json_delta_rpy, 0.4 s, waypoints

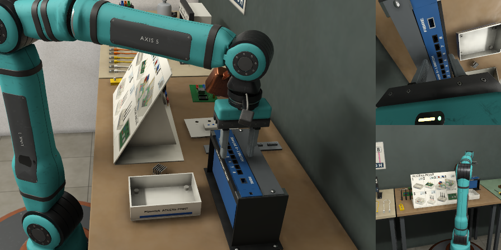R 567 126 159, 0 0 -100, -75 -66 0, 50. Base. Camera 847 -574 660, -43 74 -51, 85 53 5

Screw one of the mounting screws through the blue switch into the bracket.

{"arm": {"position": {"x": -46.2, "y": -2.8, "z": 89.5}, "rotation": {"roll": 0.0, "pitch": 0.1, "yaw": 0.5}, "grip": 0.20}}
